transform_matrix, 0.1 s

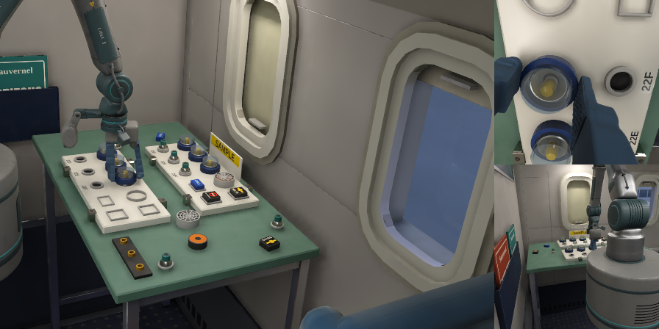R 414 -4 43, 0 -1 -100, -96 26 0, 56. Base. Camera -18 -1403 755, 47 78 -41, 88 -47 9
matrix: -0.264 -0.965 0.000 0.414 -0.965 0.263 -0.015 -0.004 0.014 -0.004 -1.000 0.043; gripper: 0.056
base: 0.000 0.000 0.000

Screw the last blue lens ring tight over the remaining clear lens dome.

matrix: -0.729 -0.685 0.000 0.423 -0.685 0.729 0.001 0.009 -0.001 0.001 -1.000 0.041; gripper: 0.052
